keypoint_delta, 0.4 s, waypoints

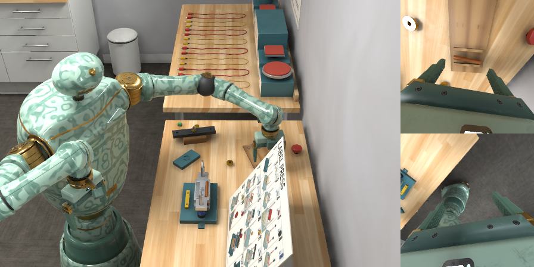R -344 1004 954, 0 100 0, -55 0 -84, 110. L 237 1276 1494, 0 100 0, 100 0 9, 98. Base. Camera 2147, -2 61 79, 100 3 0

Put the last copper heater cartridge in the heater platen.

R500500500 L501545499499500502499500500 B500500500
